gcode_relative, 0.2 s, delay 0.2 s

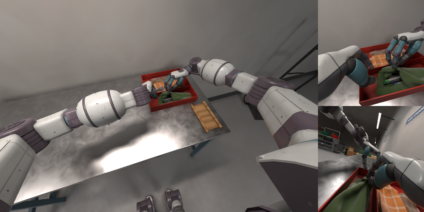R 682 -228 92, -32 53 -79, 3 83 55, 0, tips 21 53 151, 33 68 154, 5 68 154. L 662 -118 96, 14 -41 -90, -99 -11 -10, 27, tips 21 -35 153, 30 -82 154, 6 -82 154. Base. Head -14 54. Camera 164 -18 673, 56 -14 -81, -25 -97 0

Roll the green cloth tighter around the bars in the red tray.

T1 G91 G1 X1.1 Y-0.1 Z0.0 A0.6 B2.2 C0.0 S0.0
T2 G91 G1 X-0.6 Y-4.7 Z-2.9 A-1.7 B0.3 C0.0 S29.8
